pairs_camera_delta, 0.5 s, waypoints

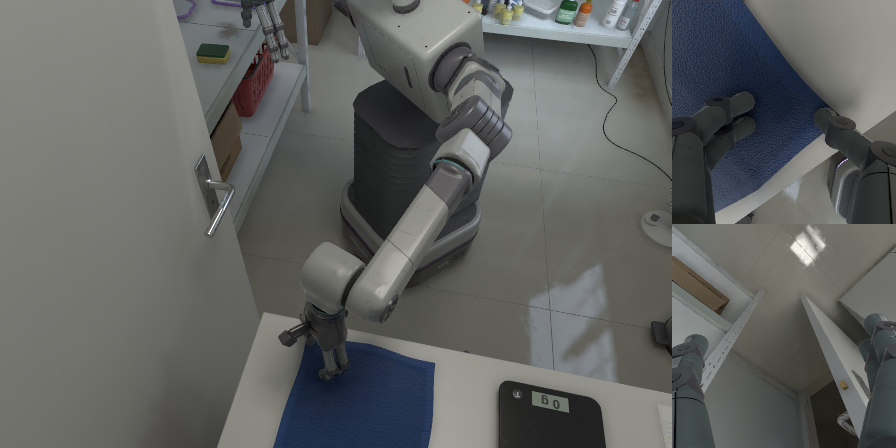R -153 -390 988, 0 61 79, 54 66 -51, 126, tips 0 -75 146, 12 74 147, -12 74 147. L -29 235 857, -10 69 72, -52 -65 56, 50, tips 0 34 146, 12 -32 147, -12 -32 147. Camera 1691, 0 -62 -79

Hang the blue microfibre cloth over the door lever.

R: position x=+0 y=+0 z=+0 rotation rx=-0.1 ry=+0.0 rz=+0.0 | L: position x=+0 y=+3 z=+6 grip=-1 thumb thumb_x=+0 thumb_y=-2 thumb_z=+0 index index_x=+0 index_y=+1 index_z=+0 middle middle_x=+0 middle_y=+0 middle_z=+0
